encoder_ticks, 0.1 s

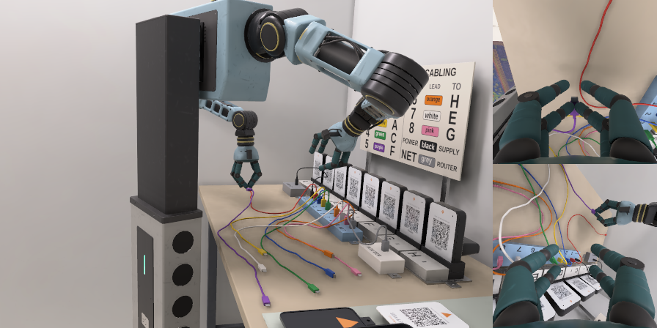R joints 15 69 -42 127 95 -52 -55, 334 -117 214, -1 71 -70, 1 70 71, 44, tips 19 -30 131, 19 30 131, -19 30 131, -19 -30 131. L joints 42 61 -91 127 45 -67 -126, 276 174 81, 1 -10 -100, 94 -33 4, 15, tips 18 16 131, 19 -15 131, -19 -8 129, -19 7 128. Torso joints 841. Base. Camera -546 -959 407, 58 80 -18, 81 -58 3
2220,2832,1567,3489,3126,1453,1417,44,19,-30,131,19,30,131,-19,30,131,-19,-30,131,2529,2744,1015,3498,2564,1289,620,15,18,16,131,19,-15,131,-19,-8,129,-19,7,128,841,0,0,2048

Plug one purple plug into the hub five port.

2221,2831,1567,3489,3126,1452,1417,44,19,-30,131,19,31,131,-19,30,131,-19,-30,132,2541,2703,1073,3470,2680,1351,646,15,18,16,131,19,-16,131,-19,7,121,-19,-8,120,841,0,0,2048
